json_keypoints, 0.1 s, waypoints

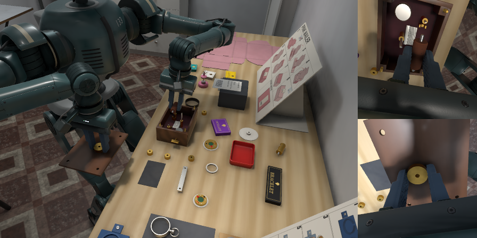R 319 -215 133, 0 -1 -100, -92 -40 0, 29. L 340 84 112, -9 -4 -100, -92 -39 10, 19. Base. Camera 804 -472 646, -48 60 -63, 77 64 2
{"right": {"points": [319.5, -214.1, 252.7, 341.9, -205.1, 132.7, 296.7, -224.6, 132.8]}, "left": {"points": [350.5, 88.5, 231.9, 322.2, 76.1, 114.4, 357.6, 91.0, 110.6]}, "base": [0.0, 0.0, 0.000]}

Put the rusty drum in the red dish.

{"right": {"points": [319.2, -213.7, 253.1, 328.3, -210.4, 133.1, 309.9, -218.4, 133.1]}, "left": {"points": [393.7, 95.4, 243.9, 368.6, 85.0, 126.0, 397.3, 97.4, 123.0]}, "base": [-0.1, 0.5, 0.000]}
